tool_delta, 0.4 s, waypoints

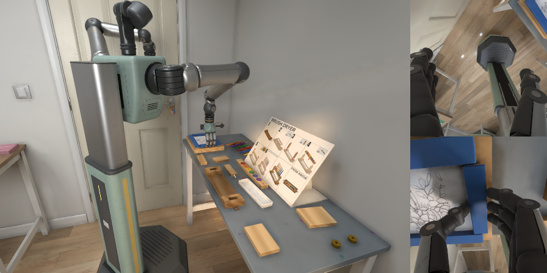R 32 522 1238, 0 100 0, 28 0 -96, 24, tips 0 -22 145, 23 20 147, 0 20 147, -23 20 147. L -349 181 1411, 0 100 0, 80 0 -60, 126, tips 0 76 145, 23 -74 147, 0 -74 147, -23 -74 147. Base. Camera 575, 1 36 93, 100 -1 0

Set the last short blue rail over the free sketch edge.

R500500499501500500507t500496500i500504500m500504500r500504500 L500501500500500500500 B500500500
